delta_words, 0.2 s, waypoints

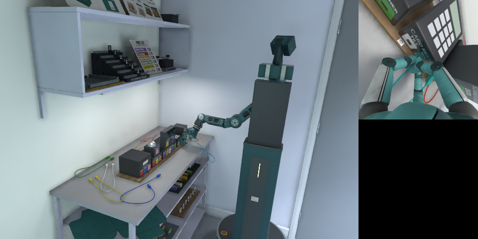R 59 780 1932, -60 74 31, 4 -36 93, 13, tips 0 -14 150, -13 -7 133, -14 8 151. Base. Camera 1671, 1 30 95, 100 -4 0

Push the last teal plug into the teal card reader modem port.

R left 10 up 1 away 8 tipaway 1 tipleft 1 open 2t500525484i501500502m533481473 B500500500
